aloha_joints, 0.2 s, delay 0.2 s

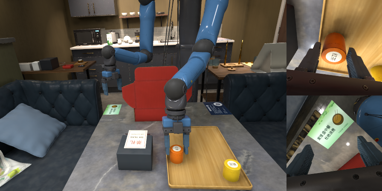R joints 9 -1 110 0 -109 -89, 420 -270 871, 0 1 -100, -98 17 0, 94. L joints -2 32 48 -8 -69 35, 658 227 797, 21 13 -97, -52 85 0, 56. Torso joints 726. Base. Camera 1155 418 1226, -78 -51 -37, -53 85 -5
[-0.032, 0.563, 0.840, -0.144, -1.199, 0.618, 0.59, 0.163, -0.013, 1.915, 0.005, -1.901, -1.557, 1.00, 0.726, 0.000, 0.000, 0.000]

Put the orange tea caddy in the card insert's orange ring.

[-0.033, 0.564, 0.837, -0.145, -1.197, 0.620, 0.46, 0.162, -0.013, 1.915, 0.005, -1.901, -1.557, 1.00, 0.726, 0.000, 0.000, 0.000]
